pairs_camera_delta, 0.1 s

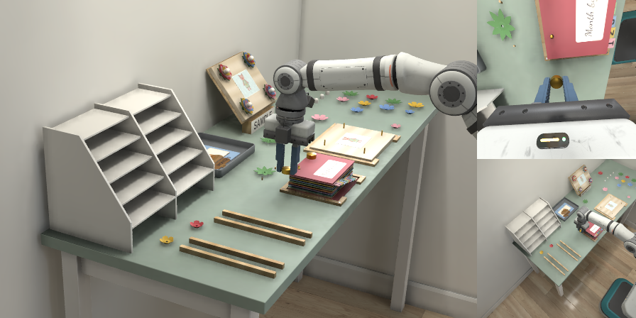R 115 21 1853, -3 92 39, 88 21 -42, 24. Base. Camera 823, 3 -92 -39

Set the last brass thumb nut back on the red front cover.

position x=+16 y=-12 z=+32 rotation rx=+0.1 ry=+0.0 rz=+0.0 grip=-24
